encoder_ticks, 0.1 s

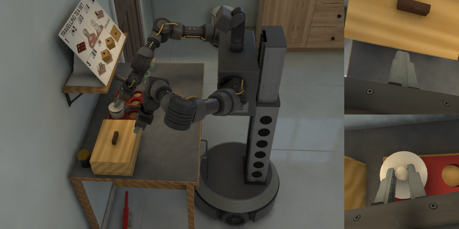R joints 106 -10 -111 73 -60 -15 -16, 663 80 864, 60 12 -79, 18 -98 -1, 21. L joints 134 51 -123 129 -69 -2 -16, 499 340 934, 43 0 -90, 0 -100 0, 0. Torso joints 584. Base. Camera 147 1449 2083, 12 -72 -68, -99 -10 -6
3249,1939,781,2883,1363,1876,1866,21,3573,2633,647,3521,1265,2022,1867,0,584,0,0,2048

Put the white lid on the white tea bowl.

3241,1934,776,2873,1365,1876,1859,17,3573,2633,647,3521,1265,2022,1867,4,584,0,0,2048
